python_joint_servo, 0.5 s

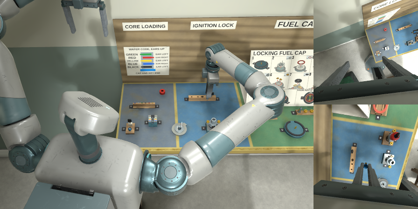R joints 106 48 -107 90 -80 84 -60, 655 -343 128, 1 0 -100, -98 -18 0, 16. L joints 149 22 -124 76 142 -100 41, 559 173 501, 0 0 -100, 0 -100 0, 128. Torso joints 663. Base. Camera -317 -287 1133, 64 14 -75, 19 -98 -2
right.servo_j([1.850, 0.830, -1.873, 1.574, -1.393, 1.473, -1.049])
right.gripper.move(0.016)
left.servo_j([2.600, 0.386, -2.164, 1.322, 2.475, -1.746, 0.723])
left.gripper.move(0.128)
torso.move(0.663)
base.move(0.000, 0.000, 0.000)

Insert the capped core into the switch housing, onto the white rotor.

right.servo_j([1.942, 1.066, -1.875, 1.911, -1.398, 1.538, -0.942])
right.gripper.move(0.000)
left.servo_j([2.598, 0.386, -2.164, 1.320, 2.474, -1.746, 0.722])
